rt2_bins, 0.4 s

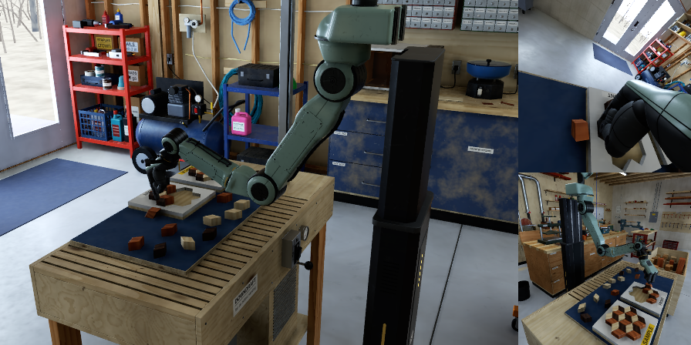R 733 -66 81, -1 0 -100, 86 -51 0, 0, tips 28 53 97, 23 57 149, 8 53 90, -13 48 80. Base. Camera -304 1361 827, 39 -85 -36, -91 -41 0

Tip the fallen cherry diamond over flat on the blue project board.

0 127 131 120 128 128 128 255 128 128 128 128 129 128 128 128 128 128 128 128 128 128 128
